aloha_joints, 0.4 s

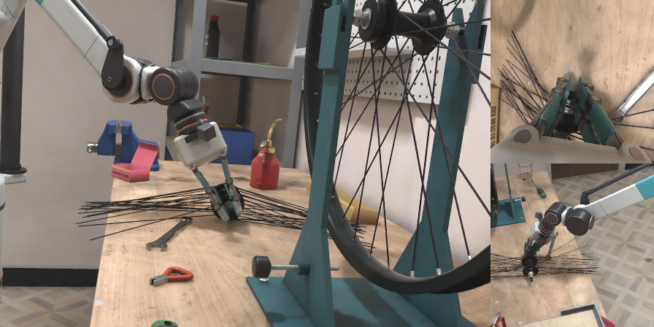R joints -8 33 128 5 59 -121, 781 125 41, 49 15 -86, -67 -57 -48, 14. Torso joints 18. Camera 1302 -673 275, -52 84 -15, 84 54 10
[-0.138, 0.577, 2.232, 0.094, 1.035, -2.111, 0.12, 0.018]

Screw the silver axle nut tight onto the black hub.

[-0.258, 0.867, 1.908, -0.270, 1.646, -2.035, 0.00, 0.018]
